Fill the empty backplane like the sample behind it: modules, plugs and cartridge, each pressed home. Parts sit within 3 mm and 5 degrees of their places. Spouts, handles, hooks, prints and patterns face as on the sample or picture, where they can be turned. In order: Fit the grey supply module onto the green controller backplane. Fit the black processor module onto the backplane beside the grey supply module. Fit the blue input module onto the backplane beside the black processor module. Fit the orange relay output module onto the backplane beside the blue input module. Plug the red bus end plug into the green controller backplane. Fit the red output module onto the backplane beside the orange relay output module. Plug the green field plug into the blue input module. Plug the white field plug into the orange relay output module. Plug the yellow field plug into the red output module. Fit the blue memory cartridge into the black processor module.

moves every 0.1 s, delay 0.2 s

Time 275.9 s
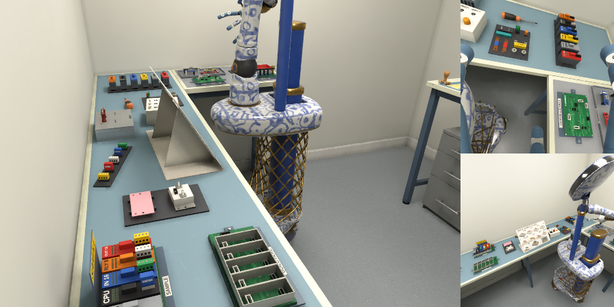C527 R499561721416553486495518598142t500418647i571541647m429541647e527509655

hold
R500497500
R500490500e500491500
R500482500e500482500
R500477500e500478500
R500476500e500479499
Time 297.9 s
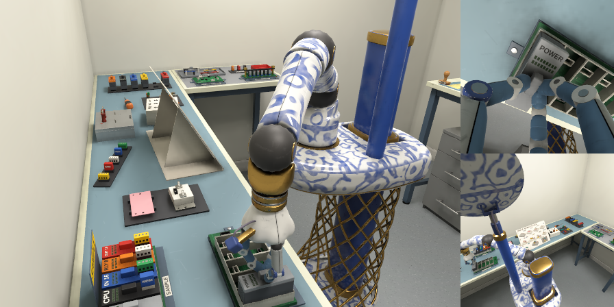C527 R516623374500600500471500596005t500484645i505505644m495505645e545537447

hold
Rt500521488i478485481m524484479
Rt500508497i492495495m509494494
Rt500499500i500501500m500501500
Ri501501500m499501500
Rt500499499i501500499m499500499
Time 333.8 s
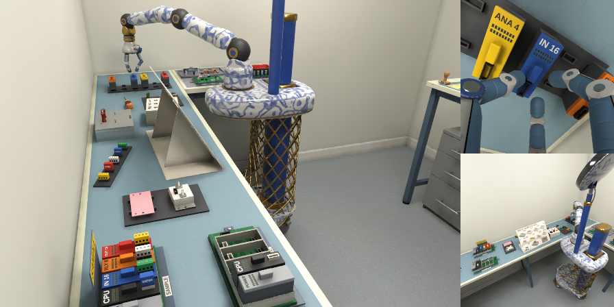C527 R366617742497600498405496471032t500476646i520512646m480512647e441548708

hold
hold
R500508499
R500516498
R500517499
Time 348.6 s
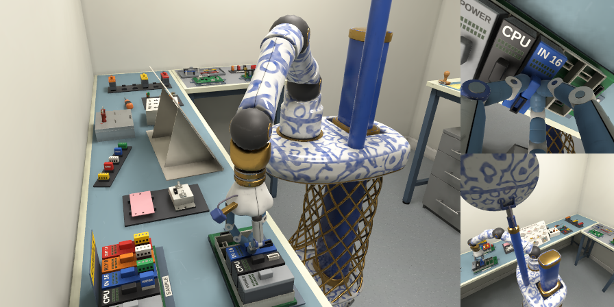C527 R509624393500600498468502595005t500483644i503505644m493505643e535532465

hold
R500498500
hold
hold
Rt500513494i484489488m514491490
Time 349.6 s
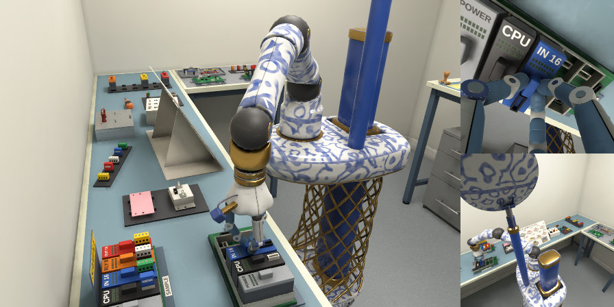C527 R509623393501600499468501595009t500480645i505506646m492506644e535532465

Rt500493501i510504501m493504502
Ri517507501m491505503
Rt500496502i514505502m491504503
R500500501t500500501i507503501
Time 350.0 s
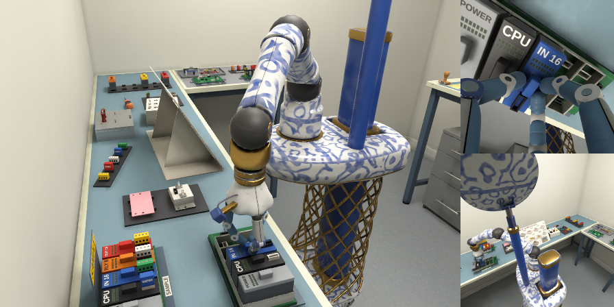C527 R509623393501600499468501595019t500475645i511508645m488508644e535532465

R500496501t500503501m496501501
R500488501500499500500t500503500
R498475502
R496463504500498501500m499501500
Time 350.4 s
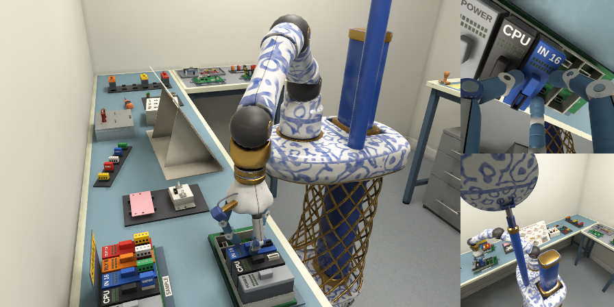C527 R509622393501600499468501595032t500475647i520512646m480511646e535531465

R491454508499494502500
R484450515498490503500
R477450521498486504500
R471454526498483506500e494475530
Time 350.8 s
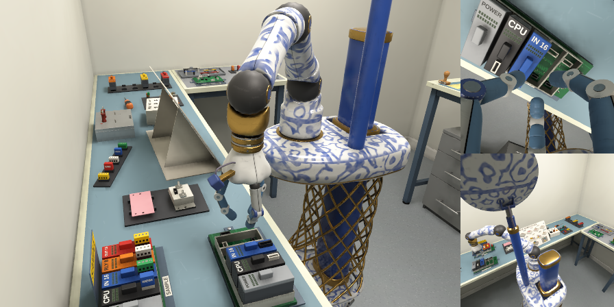C527 R506605395498600498462502592032t500476647i520512646m479512646e536525470

R467460529498480508500
R463465533498478509500
R461469535498477510500
R461473535499476510500
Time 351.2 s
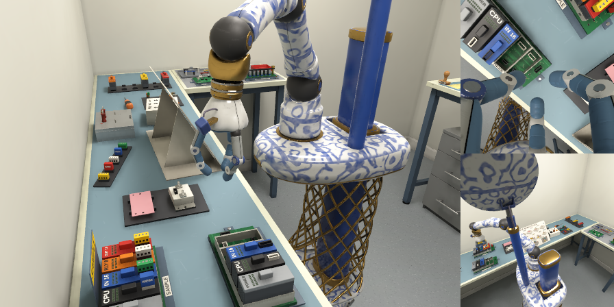C527 R492585407490599492438500578032t500476647i520512646m479512646e534514483

R459476536500476511500
R458479537501476512500
R458481538502475513500
R458483537502475513500
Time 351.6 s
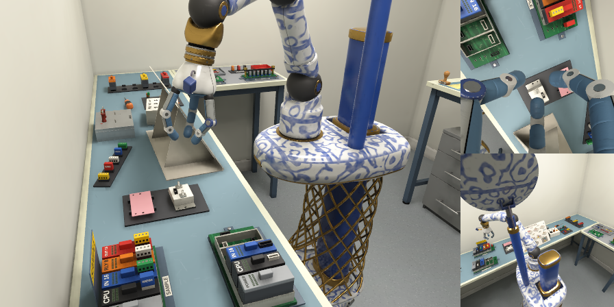C527 R474574423478596484415489551032t500476646i520512646m479512646e534505498

R458485537503476513500
R458487537504477514500
R461488534504479514500
R465491531504481512500
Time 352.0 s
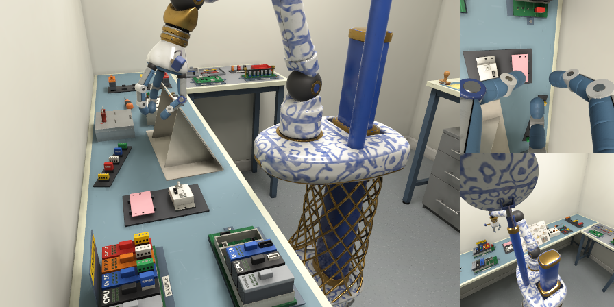C527 R455566439467592477406470516032t500476646i520512646m479512646e534501509

R473494524503485510500
R482496516502490507500
R490498509502495504500
R495499503501498502500
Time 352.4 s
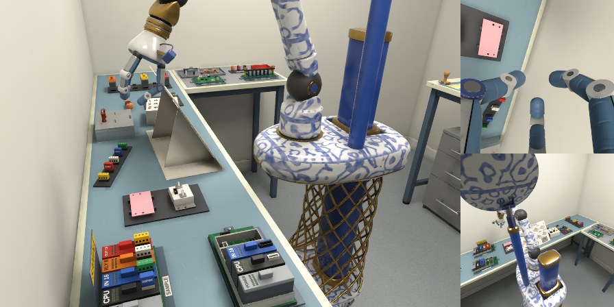C527 R441563451459587472411455491032t500476646i520512646m479512646e533500516

R499500500
hold
hold
B500499500
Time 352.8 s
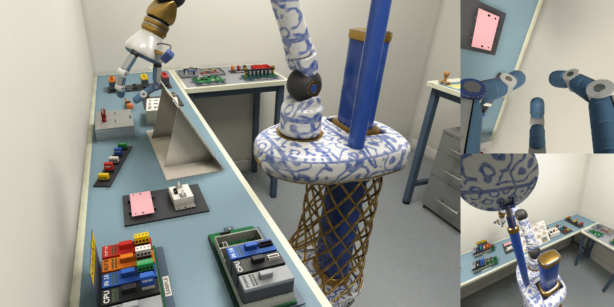C527 R439562452457586472413452487032t500476646i520512646m479512646e533500516

B500495500
B499489500
B498482500
B498476500
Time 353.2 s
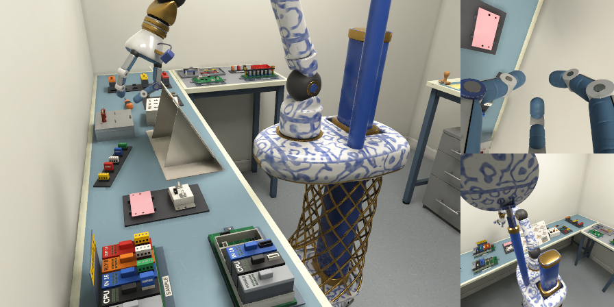C527 R439562453457586472413452487032t500476646i520512646m479512646e533500517

B498471499
B497467499
B496462500
B496458500
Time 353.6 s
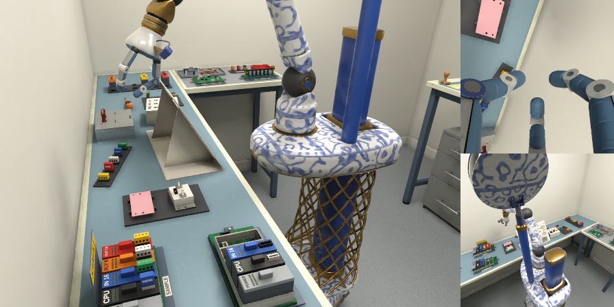C527 R436562465457586472413452487032t500476646i520512646m479512646e530500527

B496454499
B496450499
B496448499
B495445499
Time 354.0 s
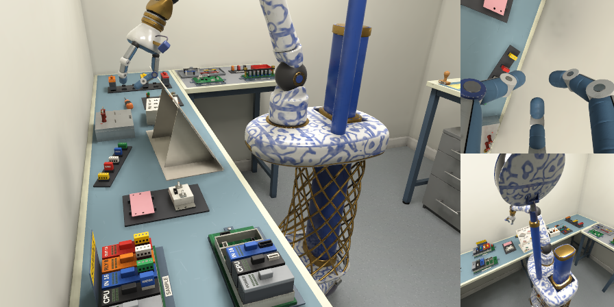C527 R432562484457586472413452487032t500476646i520512646m479512646e527500545

B495443499
B495442499
B495442499
B495442500
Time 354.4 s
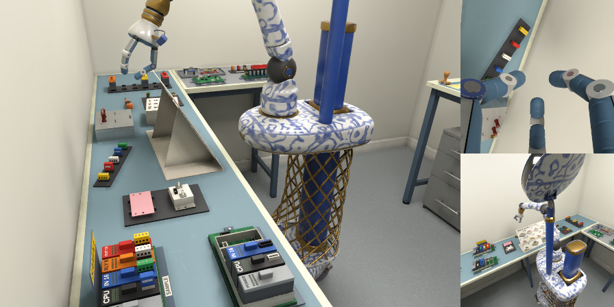C527 R427562509457586472413452488032t500476646i520512646m479512646e521500569

B496443500
B496444499
B495447499
B495449499
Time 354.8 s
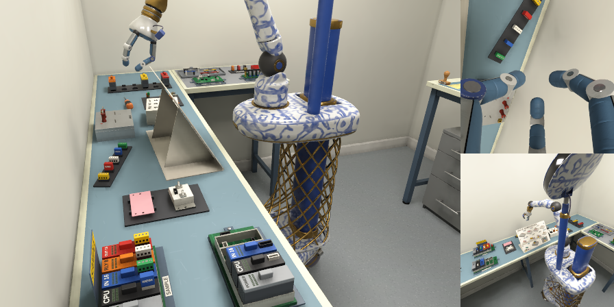C527 R421562534457586472413452488032t500476646i520512646m479512646e516500594

B496452499
B496456499
B497460500
B497464500
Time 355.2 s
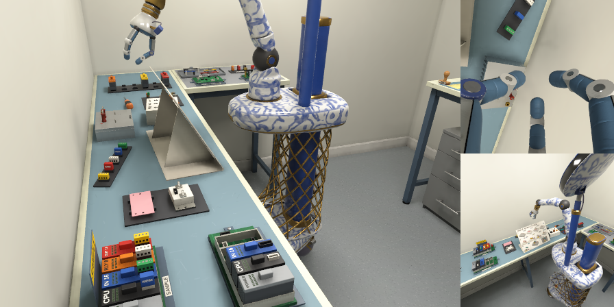C527 R416562556457586472413452488032t500476646i520512646m479512646e511500617

B497469500
B498474499
B498480499
B499486500
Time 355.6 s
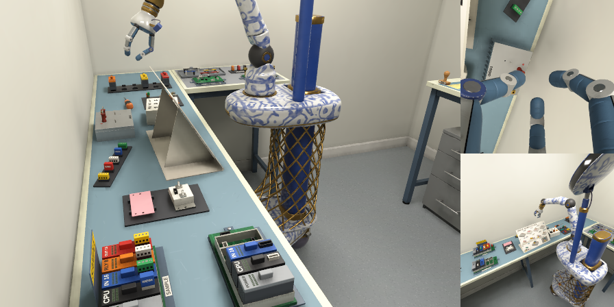C527 R413562571457586472413452488032t500476646i520512646m479512646e508500632

B499492500
B500496498
B504495490
B509489477
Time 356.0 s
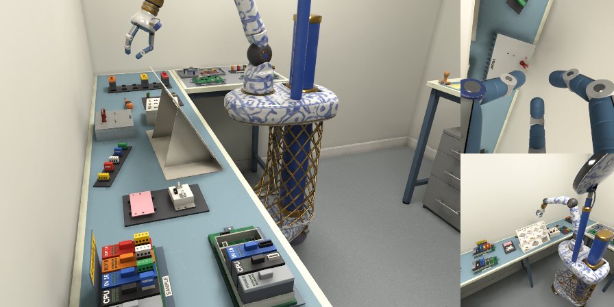C527 R412562576457586472413452488032t500476646i520512646m479512646e506500639

B513481463
B517475450
B520470440
B522467433
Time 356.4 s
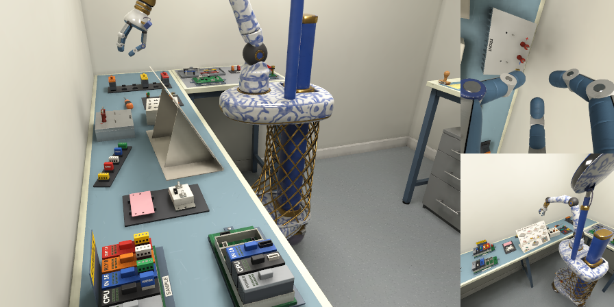C527 R400562593454586476412452496032t500476646i520512646m479512646e501500645

B523465429
B524464429
B523465432
B521469438
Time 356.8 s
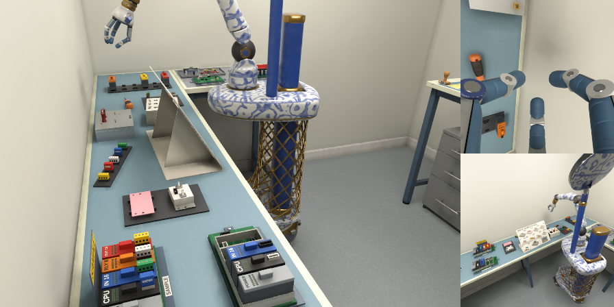C527 R376562637451586486413452514032t500476646i520512646m479512646e486500667

B518474446
B514479457
B510486470
B505493485
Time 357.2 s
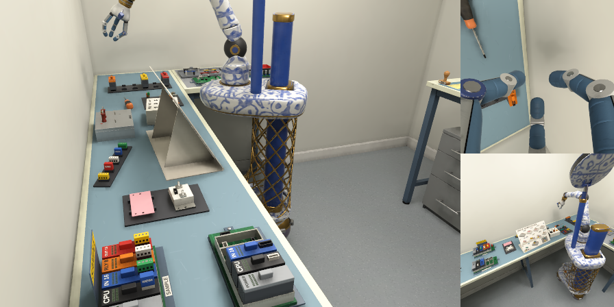C527 R363562679449586495417453530032t500476646i520512646m479512646e477500689

hold
hold
hold
hold
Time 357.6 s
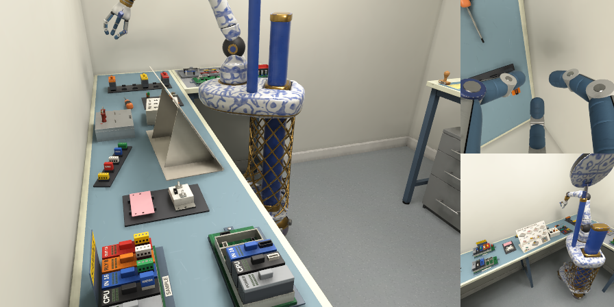C527 R362562688449586497418452533032t500476646i520512646m479512646e475500697

R502502508501497498500
R504505517503494496500
R502511529505490494500
R498517538507486492500
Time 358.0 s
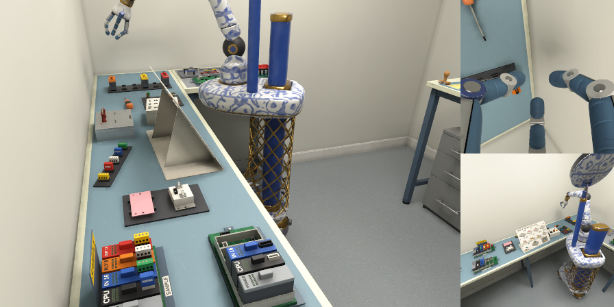C527 R363563690451587497417454530032t500476646i520512646m479512646e475500697

R489523544507483490500
R480529546507482490500
R473534544506483491500
R470536540505485492500
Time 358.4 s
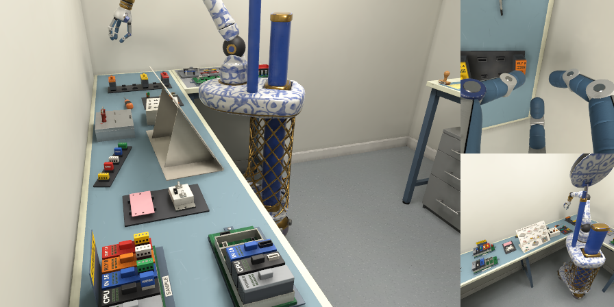C527 R360572707463593496407463506032t500476646i520512646m479512646e467504703

R469539535503487493500
R469542531503488494500
R471546526503490496500
R475548521502493498500
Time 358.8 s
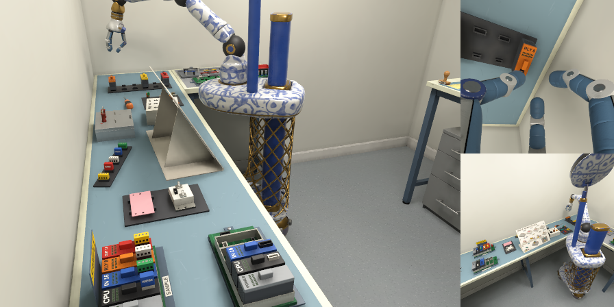C527 R348589724477597494405476482032t500476646i520512646m479512646e445522713

R482546514501496499500
R489541508501497499500
R494531504
R497519502
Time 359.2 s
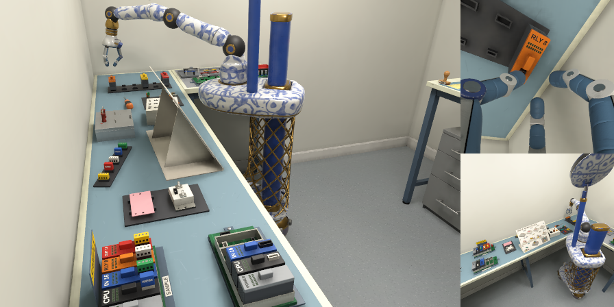C527 R339610732482598494406481472032t500476646i520512646m479512646e430548717

R499509501
hold
hold
hold
